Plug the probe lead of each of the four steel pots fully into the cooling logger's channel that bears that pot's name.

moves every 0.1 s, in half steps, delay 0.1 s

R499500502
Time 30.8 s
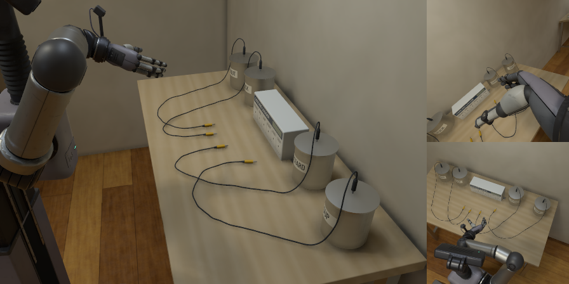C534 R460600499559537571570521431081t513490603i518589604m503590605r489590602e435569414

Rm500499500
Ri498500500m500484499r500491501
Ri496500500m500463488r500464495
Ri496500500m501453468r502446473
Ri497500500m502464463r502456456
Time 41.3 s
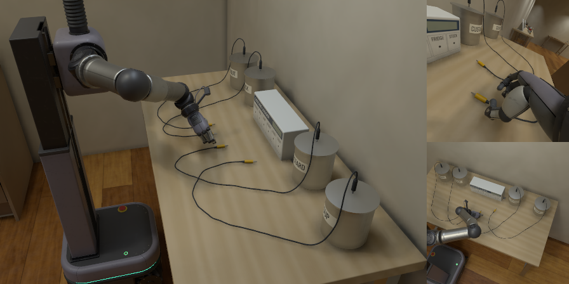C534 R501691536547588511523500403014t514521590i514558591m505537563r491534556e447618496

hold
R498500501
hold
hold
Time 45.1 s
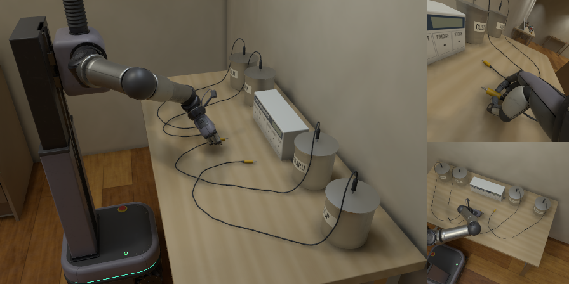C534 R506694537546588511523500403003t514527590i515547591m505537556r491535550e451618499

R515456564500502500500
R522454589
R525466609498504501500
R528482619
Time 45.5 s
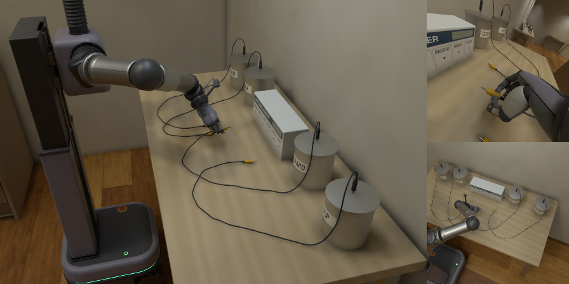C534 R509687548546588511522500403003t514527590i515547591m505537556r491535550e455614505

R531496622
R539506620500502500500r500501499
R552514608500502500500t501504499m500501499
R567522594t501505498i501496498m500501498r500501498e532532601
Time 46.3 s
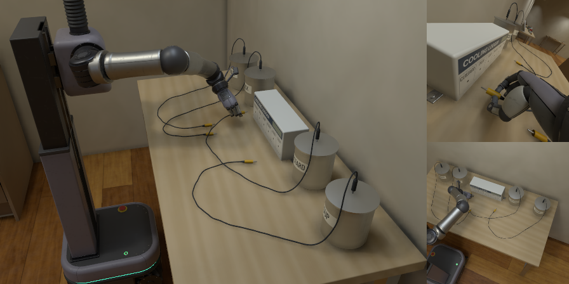C534 R527691579546589509520499402002t515528590i515547591m505538554r491536548e470619540

R515504502i501493497
Rt501505498i501495498
R500500500t500503499i500497499
Rm500500501r500500501
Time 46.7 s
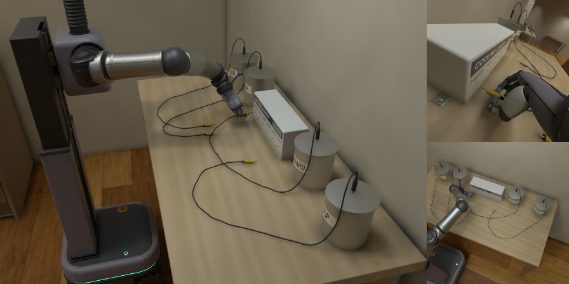C534 R530692580546588509520500402002t515528590i515547592m505537553r491536547e471621542

R498498501500502500500
Ri501496498m500500502
hold
hold
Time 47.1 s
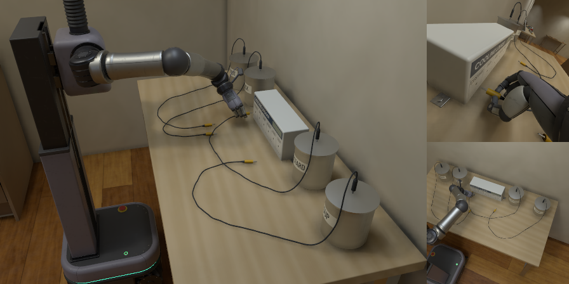C534 R530692580546588509519500402002t514528590i515548592m505537554r491536548e471621543

hold
hold
R502498501500502500500
R507496502500506500500
R512496505502508499500
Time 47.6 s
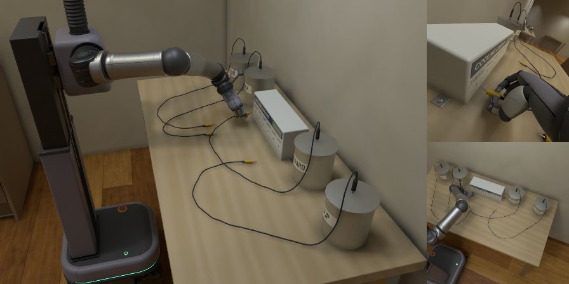C534 R531692580546588509519500402002t514528590i516548592m505537555r491536548e471621543

R512496505
R512498505
R512498505499500498500
R510498506
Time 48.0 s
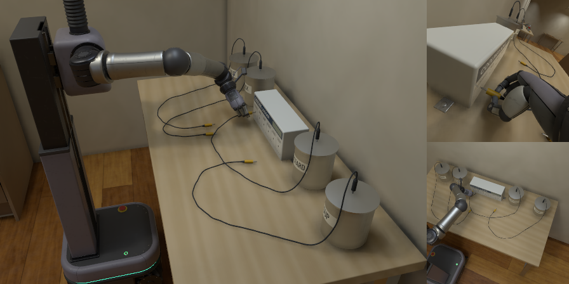C534 R533692580546588508516501401002t514528590i516548592m505537555r491536548e471622545

hold
hold
R501498502t502504499i501495497r500499501
Rm500500499
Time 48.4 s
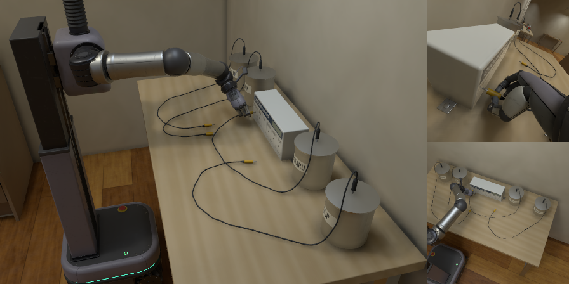C534 R534692581547588508516500401002t514528590i516548592m505537555r491536548e471622546

Rt502505499i501494497r500500499
Rt502507497i501492496
R502498501t503515493i503486491r500501500
R505498503500502500500t504523486i505480484
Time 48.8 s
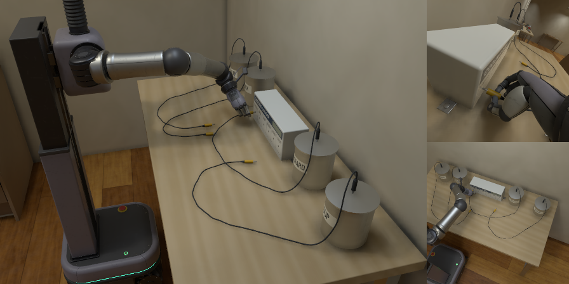C534 R534692581547588508516500401002t514528590i515547591m505537554r491536548e471622546

R507498504500504500500t505525483i506478481r500501500
R512498505500508500500t505526482m500500499r500500499
R514500505500508500500i506477480
R516500504500510500500r500500499
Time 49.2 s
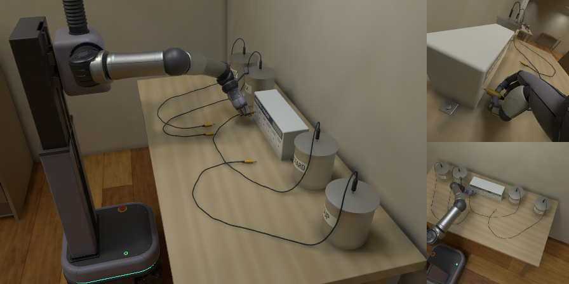C534 R535692581547588506513500401001t514529590i515547592m505537554r491536548e471623547

R516500504500510500500
R518500505500510500500
R522500506500508500500
R523500508500508500500
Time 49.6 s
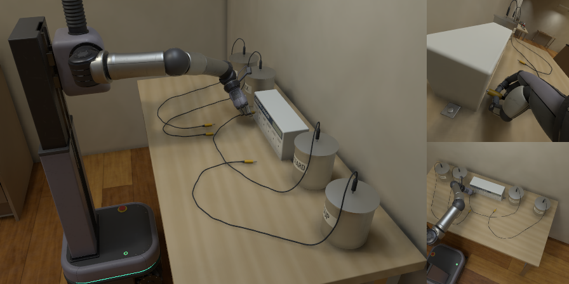C534 R536692582547588504508500400000t512530590i515547591m505537553r491536547e471625550

R525500508499506498500
R523502508500506500500
hold
Rt508523484
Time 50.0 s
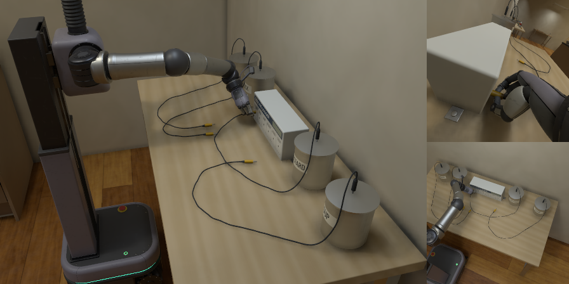C534 R538692582547588502504500400000t510531589i515547591m505537553r491536547e471626554

hold
hold
hold
R507500502499492498500
R500500500499486498500
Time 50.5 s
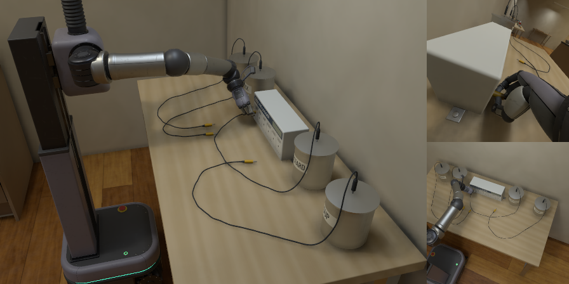C534 R539692582547588502503501400000t508531588i515547591m505537553r491536547e471627554

R495500497498486501500
R493498498498488501500
R494498500
hold
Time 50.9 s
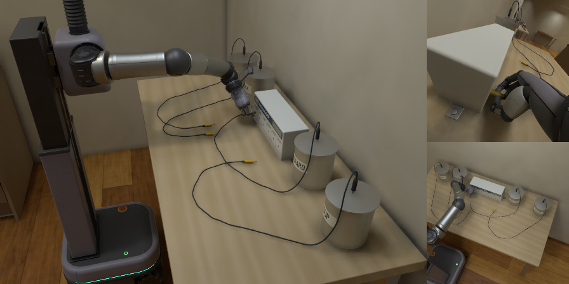C534 R538692582547588505510500400000t510530589i516547591m505537553r491536547e471624551

hold
R496498501
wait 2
R498498501t504513493i503486492
Rt499500500i500499500
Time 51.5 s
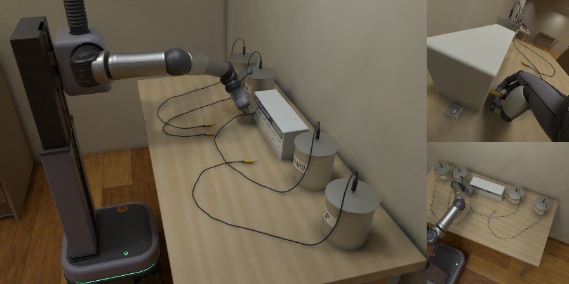C534 R538692582547588505511500401000t511530589i516547591m505537553r491536547e471624550

Rt500499500i500501500
Rt500498500i500502500
Rt501497499i500503499
Rt501493500i499508499m500500502r500499502
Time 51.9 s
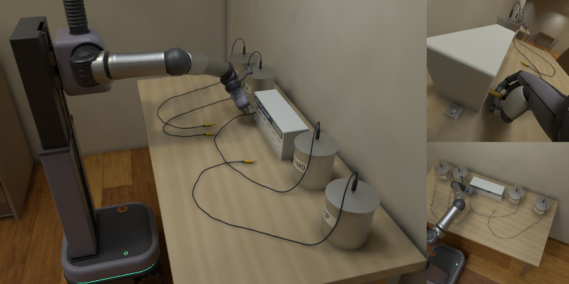C534 R538692582547588505511500401003t510527589i515549592m505537553r491536547e471624550

R494496500t503491501i499510499m500500505r500498505
R489490499t503495501i499507500r500498506
R481476497t502499501m500500505r500499505
R469464494m500500504r500500504
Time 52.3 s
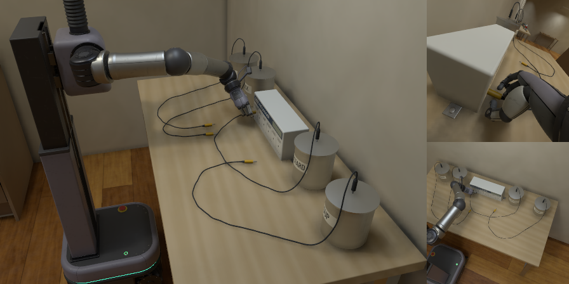C534 R537691582547588505512500401016t513520590i514558591m505537558r491534552e471624549

R441456489500498500500t501501500i500499500m500499504r500500502
R412456482500494500500
R390468478500492500500r500500501
R378482477500490500500e485470429
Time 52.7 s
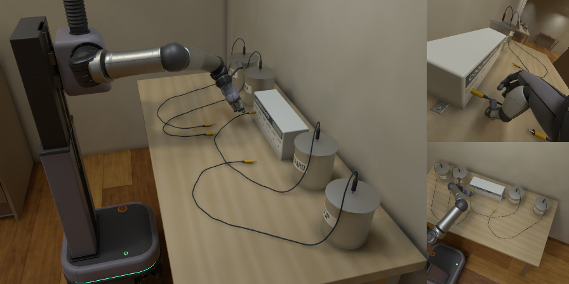C534 R527685579547588506514500401014t514521590i514558591m505536562r491534555e470617542

R374494478500492500500e485482438
R374502478501492502500
R374508478501492502500
R378514479499492502500
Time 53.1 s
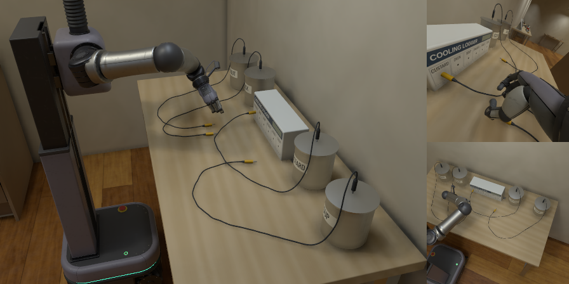C534 R506684575547588509519500402013t514521590i514558591m505536562r491534556e468613531

R398528484498492501500
R429540490498494501500
R464544495
R492536500
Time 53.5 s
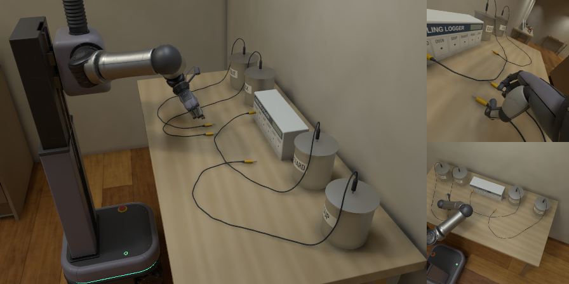C534 R490689573546588511523500403013t514521590i514558591m505536562r491534556e467613528

R503522503
hold
hold
hold
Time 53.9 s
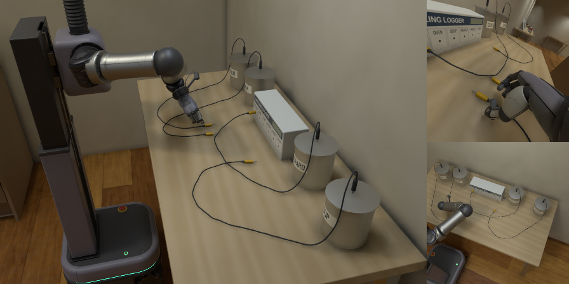C534 R490692573546588511523500403013t514521590i514558591m505536562r491534556e468616529

R512520505
R524540506
R527548507
R521538507t500504500i500496500
R509524504
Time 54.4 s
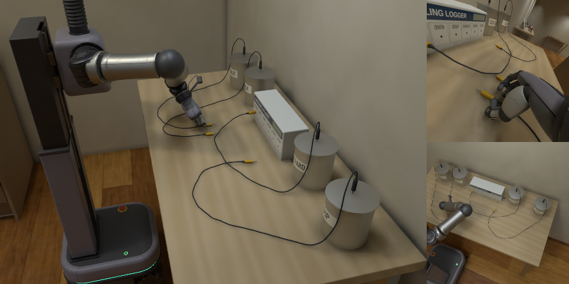C534 R493698573546588511523500403013t514521590i514558591m505536562r491534556e469619531

R503512503t500504500i500495500
R501506502t500503500i500495500
Ri500495500
Ri500495500
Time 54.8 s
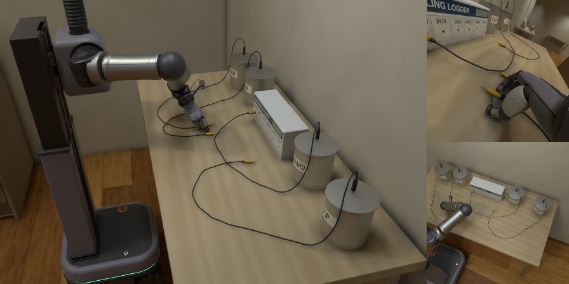C534 R494701574546588511523500403007t514525590i515552591m505536562r491534556e469620533

Rt500502500i501495500
Rt500503500i501495500
Rt500499500i500499500
R498496501t500502499i500498498m500500499r500500499e499504490
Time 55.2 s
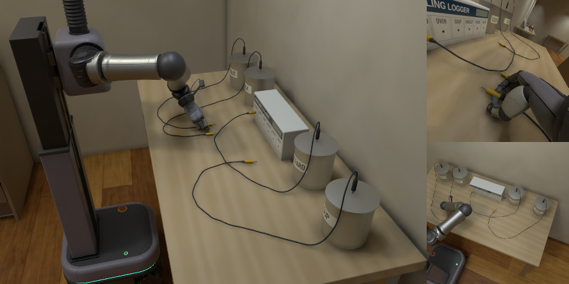C534 R494701574546588511523500403003t515526590i516548592m505536562r491534556e469620533

R498490501t501505498i501495497m500500497r500500497e498500492
R498476501t501507498i501495497
R499466502t501505498i501496498m500500497
R499462502t500503499i500498499m500500497r500500498
